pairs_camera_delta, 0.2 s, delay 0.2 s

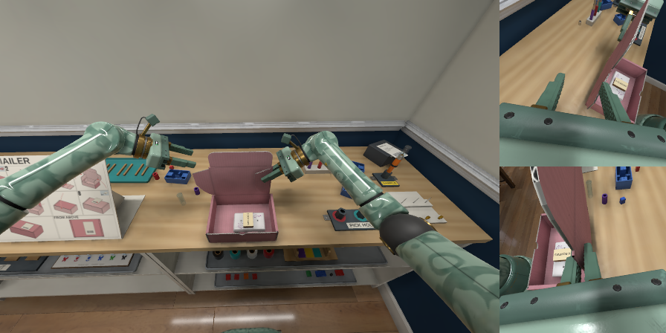R 53 38 581, -81 49 32, -13 -68 72, 7. L -197 -28 550, 76 20 62, 37 65 -66, 55. Base. Head -2 43. Camera 592, 0 -73 -68

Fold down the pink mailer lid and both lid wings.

R: position x=+1 y=+0 z=+1 rotation rx=-0.1 ry=-0.1 rz=+0.0 grip=-7 | L: position x=+6 y=+28 z=+65 rotation rx=-0.2 ry=+6.8 rz=+6.9 | base forward=+0 left=+0 turn_left=+0.0 | head pan=+0.2 tilt=+0.0
